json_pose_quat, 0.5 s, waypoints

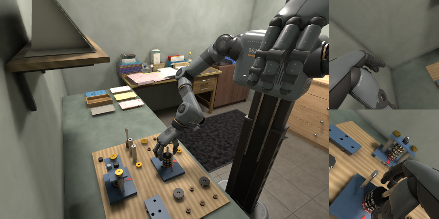R 496 -183 93, 1 1 -100, 97 -24 1, 57, tips 16 10 124, 27 83 125, 6 83 124, -13 40 66. L 580 181 586, 0 0 -100, -100 -1 0, 96, tips 17 13 122, 29 -106 123, 6 -107 125, -18 -107 121. Base. Camera 917 281 674, -57 -66 -48, -76 65 1
{"right": {"position": [0.496, -0.183, 0.093], "rotation": [0.000, -0.787, -0.617, -0.008], "gripper": 0.057, "thumb": [0.016, 0.010, 0.124], "index": [0.027, 0.083, 0.125], "middle": [0.006, 0.083, 0.124], "ring": [-0.013, 0.040, 0.066]}, "left": {"position": [0.580, 0.181, 0.586], "rotation": [0.002, 0.709, -0.705, -0.001], "gripper": 0.096, "thumb": [0.017, 0.013, 0.122], "index": [0.029, -0.106, 0.123], "middle": [0.006, -0.107, 0.125], "ring": [-0.018, -0.107, 0.121]}, "base": [0.000, 0.000, 0.000]}

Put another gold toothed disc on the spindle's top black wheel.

{"right": {"position": [0.487, -0.193, 0.171], "index": [0.027, 0.084, 0.125], "ring": [-0.013, 0.040, 0.067]}}
